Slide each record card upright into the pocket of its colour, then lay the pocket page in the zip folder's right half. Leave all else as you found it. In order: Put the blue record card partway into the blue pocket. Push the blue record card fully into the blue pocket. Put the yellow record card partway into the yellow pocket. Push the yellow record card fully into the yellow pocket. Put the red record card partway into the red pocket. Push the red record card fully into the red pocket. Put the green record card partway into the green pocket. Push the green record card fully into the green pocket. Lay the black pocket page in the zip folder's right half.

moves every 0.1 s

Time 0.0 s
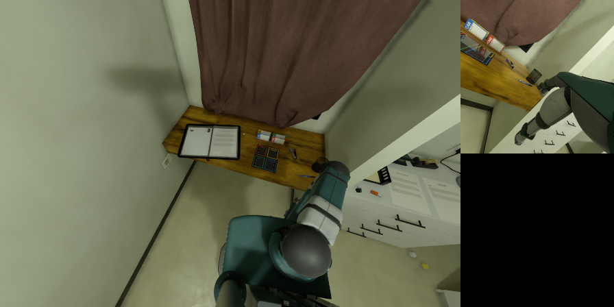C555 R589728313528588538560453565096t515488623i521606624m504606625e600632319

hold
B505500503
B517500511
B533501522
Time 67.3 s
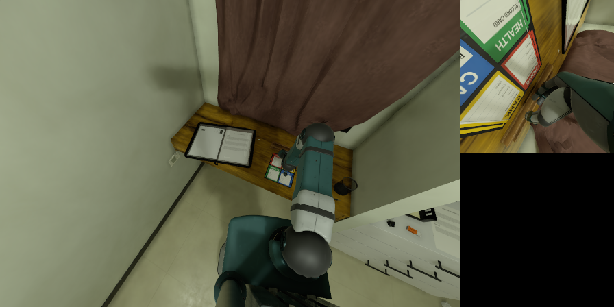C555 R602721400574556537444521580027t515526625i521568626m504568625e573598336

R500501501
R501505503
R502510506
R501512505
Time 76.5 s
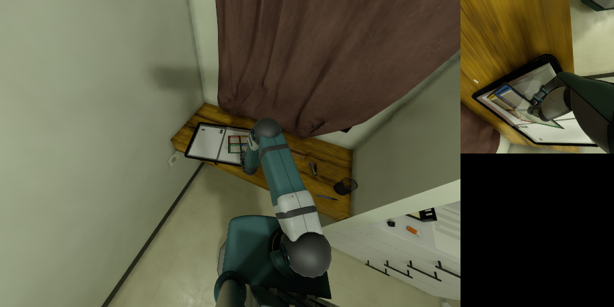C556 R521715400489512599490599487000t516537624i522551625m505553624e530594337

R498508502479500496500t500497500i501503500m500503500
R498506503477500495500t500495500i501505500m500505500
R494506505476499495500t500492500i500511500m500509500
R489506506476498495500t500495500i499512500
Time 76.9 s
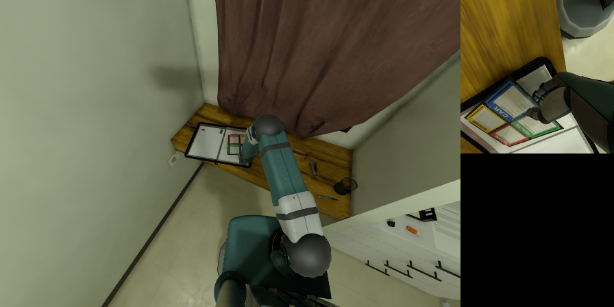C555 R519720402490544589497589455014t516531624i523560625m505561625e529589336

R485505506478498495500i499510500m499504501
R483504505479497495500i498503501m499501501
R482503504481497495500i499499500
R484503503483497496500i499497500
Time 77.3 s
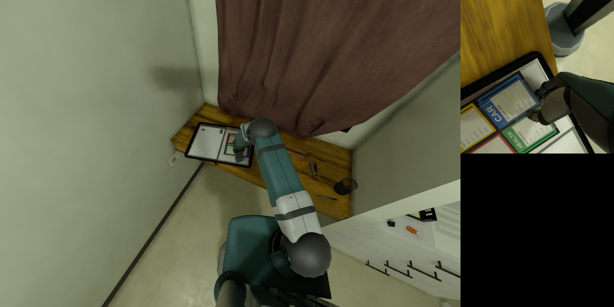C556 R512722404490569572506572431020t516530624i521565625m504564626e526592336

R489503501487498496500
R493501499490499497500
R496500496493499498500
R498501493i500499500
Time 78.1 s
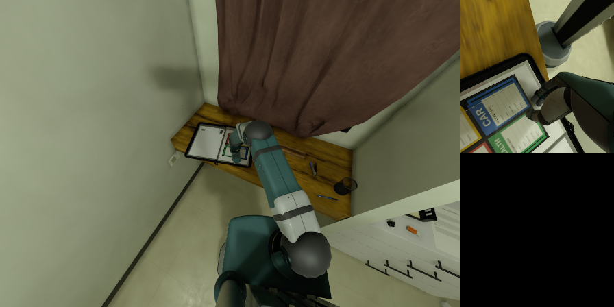C555 R509723399492578561510562422019t516530624i521563625m504564626e523595336

hold
hold
R500493496t499488500i500513500m500512499
R501484493t499486500i500515500m500514499
R502473491500501500500m500512500
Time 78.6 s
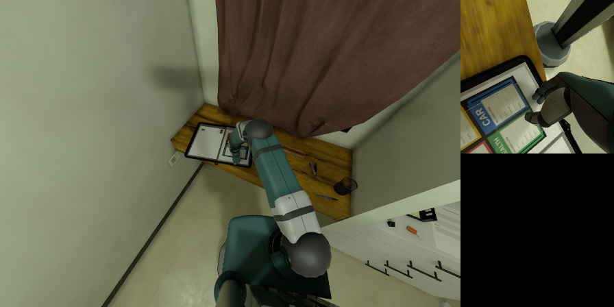C556 R509720397491578561510562422037t515521624i521573625m504573625e523591335

R502465492500503500500
R502461495500504500500
R502462498500504500500
R502469500501504500500
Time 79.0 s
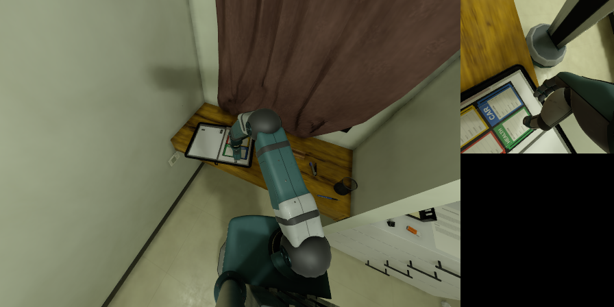C555 R510704395494578562506563422047t515516624i521578625m504578625e524578330

R501478500500503500500
R500488500500502500500
R500496500
hold
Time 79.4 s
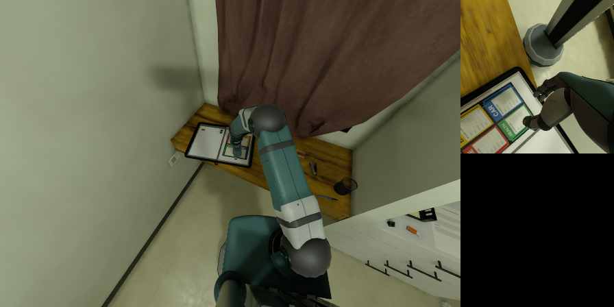C555 R510698395496578563503563422047t515516624i521578625m504578625e525573328

hold
hold
hold
hold
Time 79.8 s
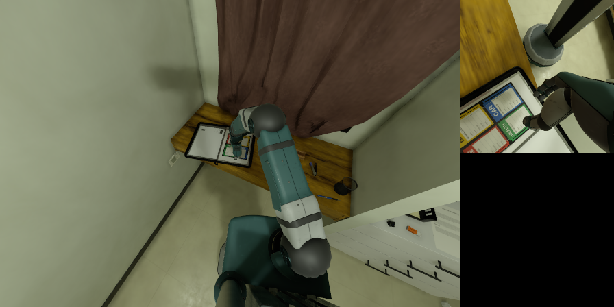C556 R510698395496578563503563422047t515516624i521578625m504578625e525573328

hold
hold
hold
hold
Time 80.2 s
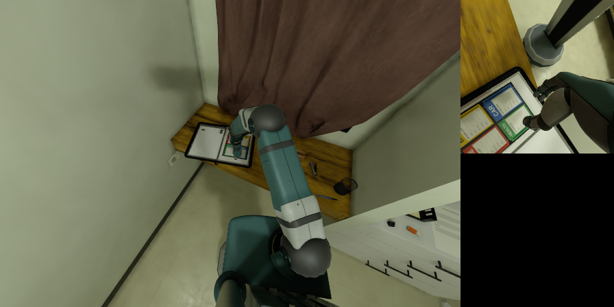C556 R510698395496578563503563422047t515516624i521578625m504578625e525573328

done
